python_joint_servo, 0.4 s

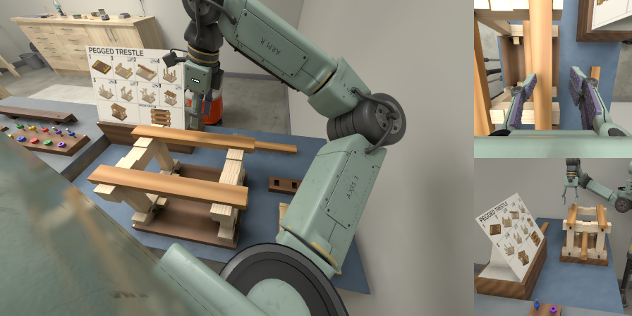R joints 11 106 -57 105 -62 101 -7, 495 335 317, -9 23 -97, 93 37 0, 60. Torso joints 607. Base. Head 31 49. Camera 222 41 574, 56 34 -75, 52 -85 0
arm.servo_j([0.197, 1.853, -0.997, 1.825, -1.077, 1.770, -0.117])
arm.gripper.move(0.060)
torso.move(0.607)
base.move(0.000, 0.000, 0.000)
head.move(0.548, 0.849)

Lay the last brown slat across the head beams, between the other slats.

arm.servo_j([0.304, 1.804, -1.102, 1.680, -1.150, 1.766, -0.413])
